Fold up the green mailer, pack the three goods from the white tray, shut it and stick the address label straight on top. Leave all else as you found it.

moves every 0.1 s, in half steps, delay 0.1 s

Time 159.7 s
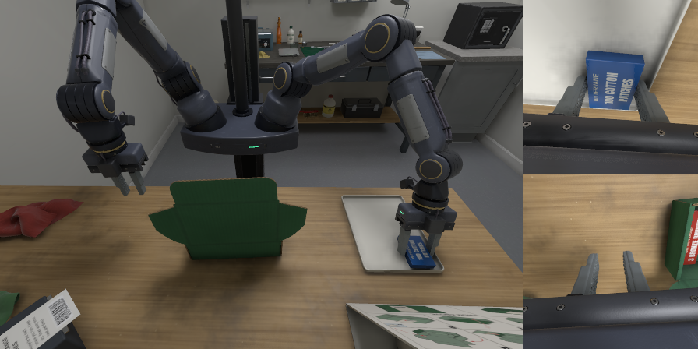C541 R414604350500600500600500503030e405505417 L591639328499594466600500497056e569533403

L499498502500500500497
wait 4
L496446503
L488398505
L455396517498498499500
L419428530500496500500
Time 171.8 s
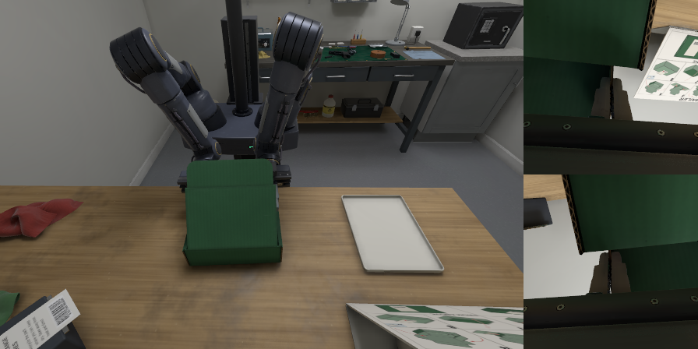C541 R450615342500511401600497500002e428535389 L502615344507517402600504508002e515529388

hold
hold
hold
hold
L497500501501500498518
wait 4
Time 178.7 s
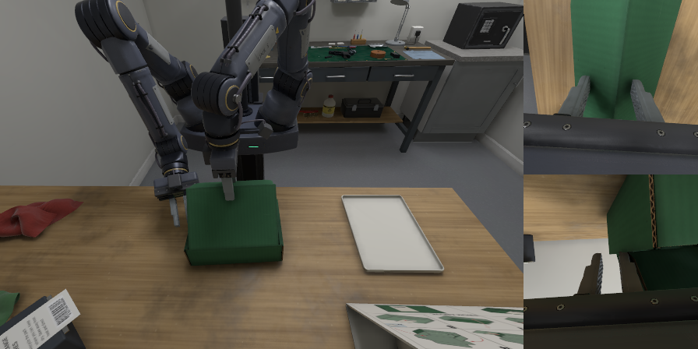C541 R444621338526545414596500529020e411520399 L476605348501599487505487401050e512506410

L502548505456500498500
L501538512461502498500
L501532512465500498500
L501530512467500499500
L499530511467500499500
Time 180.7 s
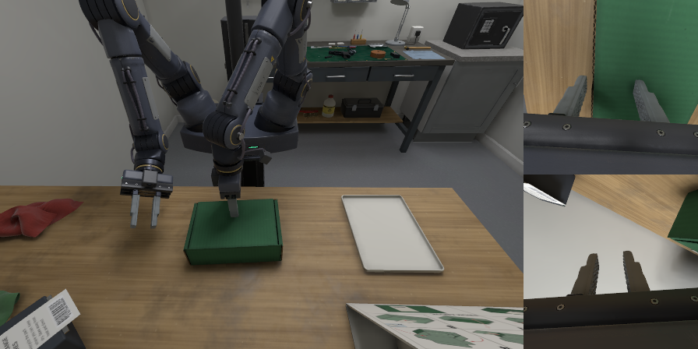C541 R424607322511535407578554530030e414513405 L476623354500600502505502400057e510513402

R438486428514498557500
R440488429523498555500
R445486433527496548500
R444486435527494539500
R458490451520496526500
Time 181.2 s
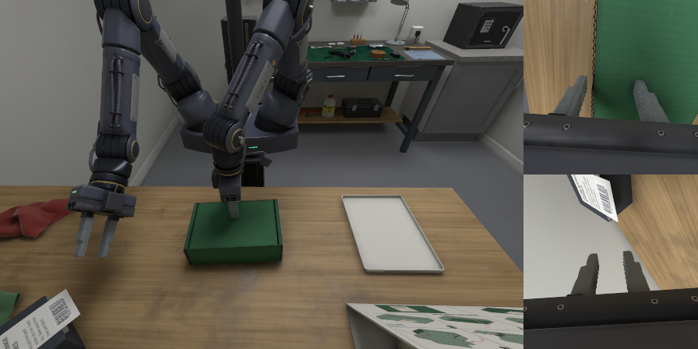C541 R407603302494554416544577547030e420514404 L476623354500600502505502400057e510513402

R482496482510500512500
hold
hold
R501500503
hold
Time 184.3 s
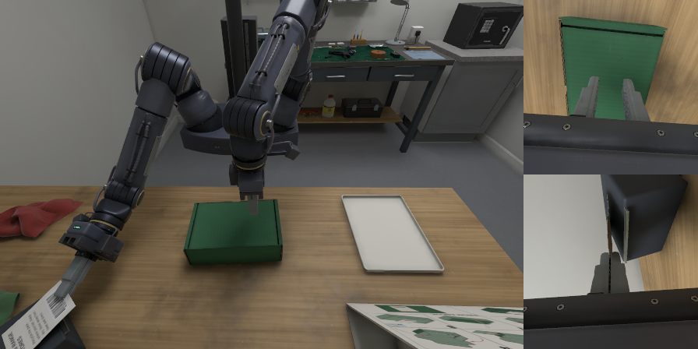C541 R400611293482525405518596522000e441537390 L489609342500600500505500400028e519511403

R507428513514500491500
R511434513514500491500
R542458533522490496500
R573486558532478499500
R589500571535474498500
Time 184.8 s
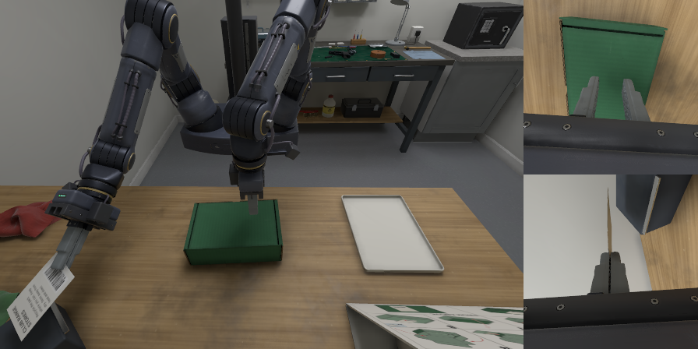C541 R411599303493547412519587545000e434515404 L489609342500600500505500400028e519511403

R589504571530474498500
R594504571525472495500
R591502572519472494500
R589502571509474491500
R593504573502474492500
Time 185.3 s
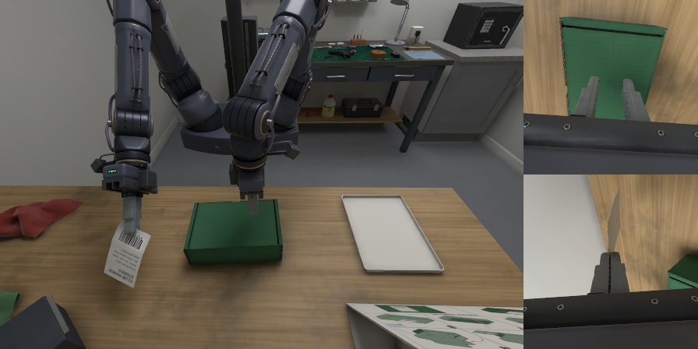C541 R434599320514561422511577563000e424504417 L489609342500600500505500400028e519511403

R593504573493474492500
R596504572485472490500
R592504570475472492500
R591504572470472493500
R589502571465474493500
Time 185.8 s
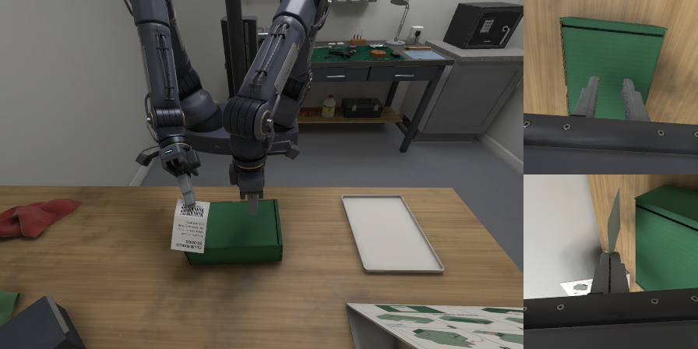C541 R462601341541543419500588547000e434503420 L489609342500600500505500400028e519511403

R585502566463474494500
R550500542476484499500
R517500515491494500500
L499498502
hold
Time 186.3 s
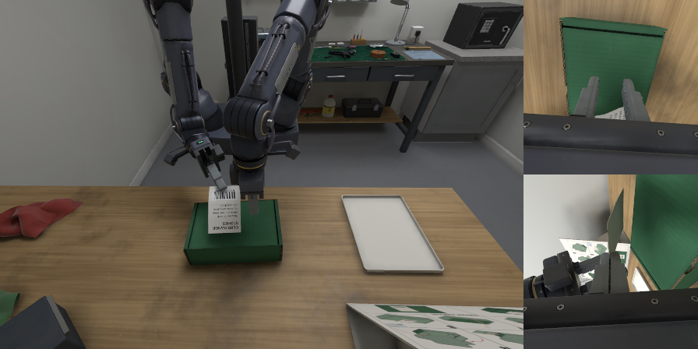C541 R471601348549531418498594534000e443507417 L489609342500600500505500400028e519511403

hold
hold
R499496502
hold
hold
hold
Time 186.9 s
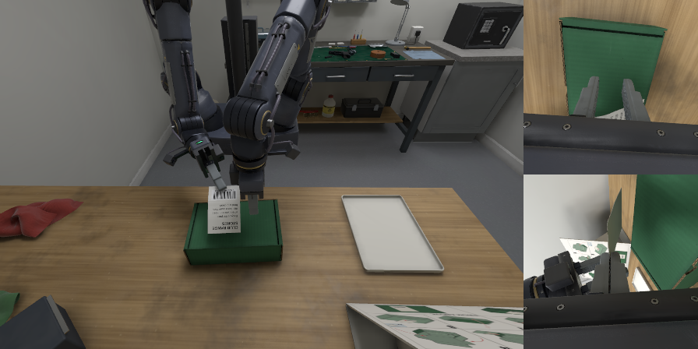C541 R471601348549531418498594534000e443507417 L489609342500600500505500400028e519511403

R500528500
R502554501498502499500
R502556505
R500542513500500500500 L493500501
R498536517503500499500 L454504490
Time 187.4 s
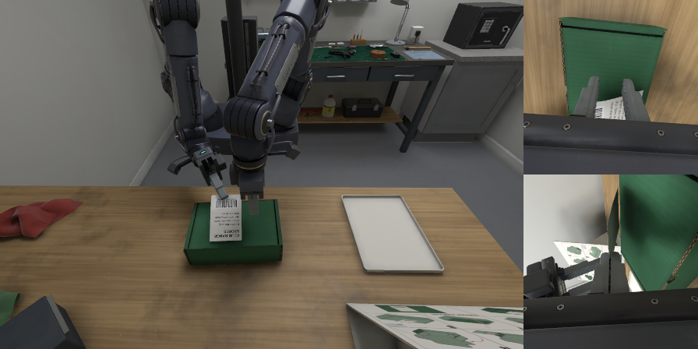C541 R471611349548530418498594534000e449517408 L489609342500600500505500400028e519511403

R499534515503500499500 L416514479
R498534512504500500500 L416540479
R497532510504500500500 L437558483
R499520506 L466542492
R500506504502500501500
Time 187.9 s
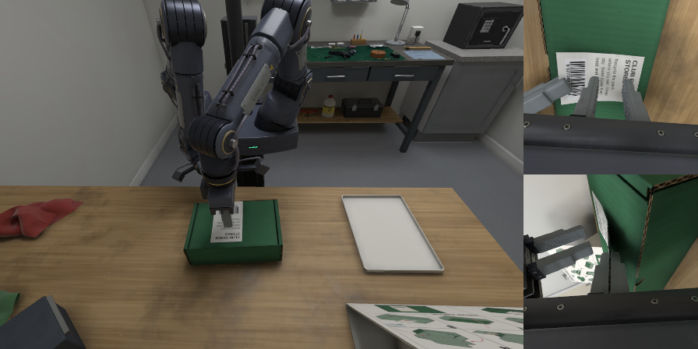C541 R470620352549533419499593537000e452524403 L471619336501600500505500400028e507521395

hold
hold
L501502503
L501512503
L499524502
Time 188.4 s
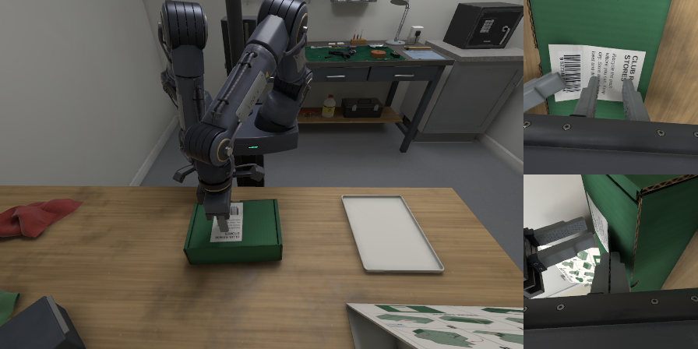C541 R471620352548533419498593537000e452523403 L471619337500600500505500400028e507522395

L499524502
L501518503
hold
R501498503500500500514 L501508503
R501492503
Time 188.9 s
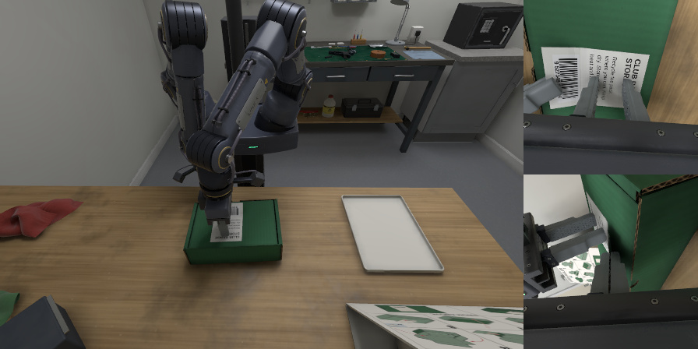C541 R471620352548534419498593538000e452523403 L471623337500600500505500400028e506523394

R501486503
R501488503
R497492510
R484486528
R468476544498500499540 L501502503
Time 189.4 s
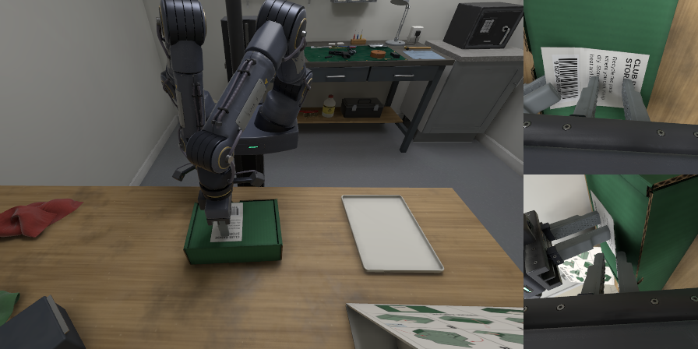C541 R470618353549534419498593538015e450520405 L471623337500600499505499400028e506523394

R443454536498500499540 L502482510
R422436516500500500540 L501460521
R404436498500500500537 L498470544
R397452485 L497498559
R393460476 L499518540
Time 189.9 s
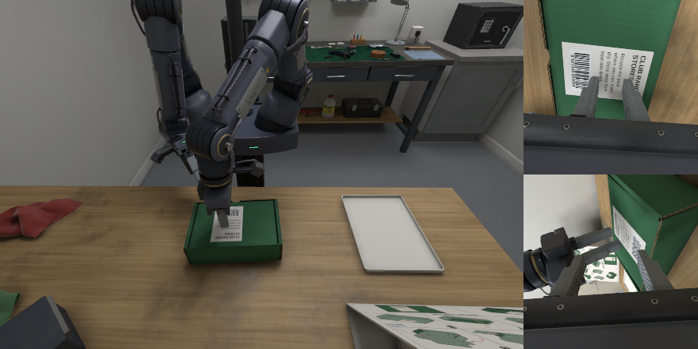C541 R451605358549533419499593537079e430507412 L471619343500600500505500400028e508517399

R391460475e421474527 L499524515
R393460476e433480529 L501524503
R403464479e444486525 L502516501
R440476489 L501508503
hold
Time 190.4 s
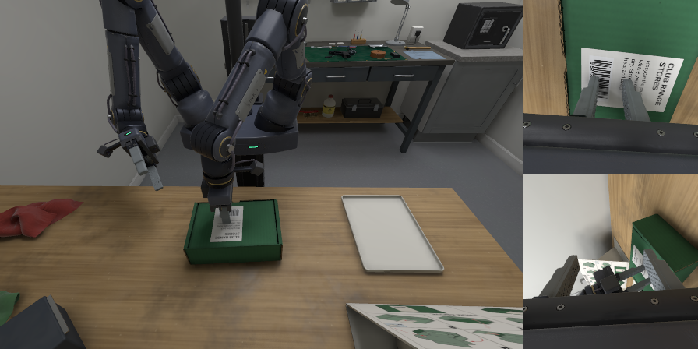C541 R422595351548533419499593537080e413502419 L471623346500600500505500400028e507518398

L501504503502502501500
hold
hold
hold
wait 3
R502498501
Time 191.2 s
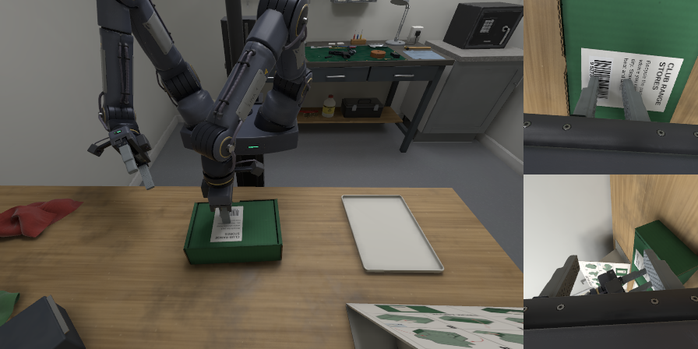C541 R422595351549533419499593537080e413502419 L471623346500600500504500400028e507518398

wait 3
L504454502e504480518
L511404501500500500540
R503498504 L534388500500500500540
L559394499500500500540
L575408498500500500540
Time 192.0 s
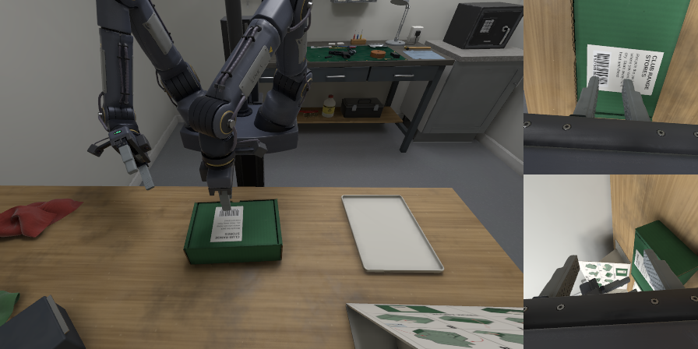C541 R422595351549533419499593537080e413502419 L476605346500600500504500400028e514509407

L582410498500500500540
L583412496500500500540
L579416496501500498539
L547450500
L515484501
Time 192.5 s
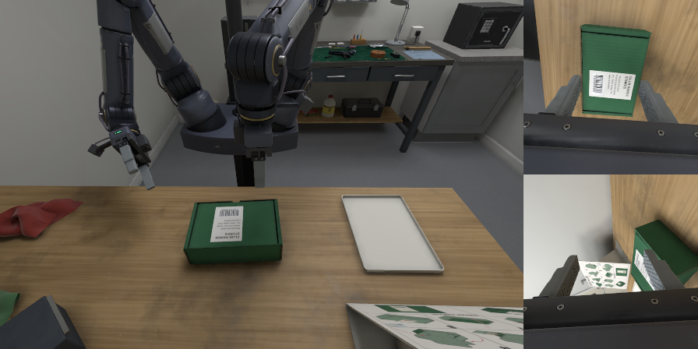C541 R422595351549533419499593537080e413502419 L497581345500600500504500400085e526502415

L501498503500500500500
L499500502
hold
hold
hold
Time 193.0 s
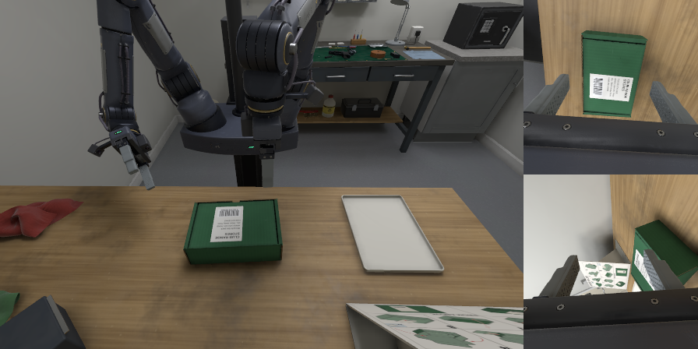C541 R422595351549533419499593537080e413502419 L497581344500600500504500400100e526502415

hold
hold
hold
hold
hold
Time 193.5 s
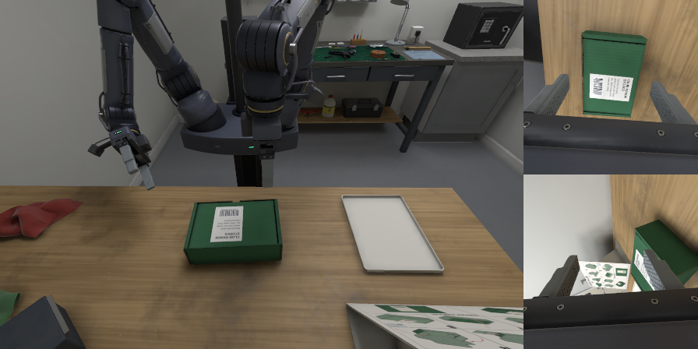C541 R422595351549533419499593537080e413502419 L497581344500600500504500400100e526502415

done
